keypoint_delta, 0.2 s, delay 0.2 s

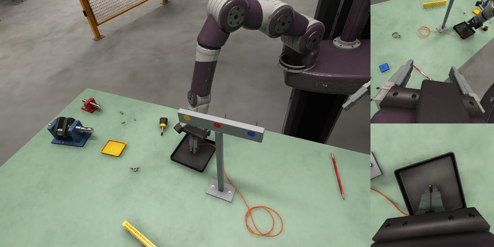R -59 731 559, -17 96 -23, -81 0 59, 5. L 426 526 463, -70 67 -24, -33 0 94, 94. Camera 752, -9 72 69, 99 13 0

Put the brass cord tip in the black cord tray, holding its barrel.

R499500500518500488484500513 L500500500499500500499500500
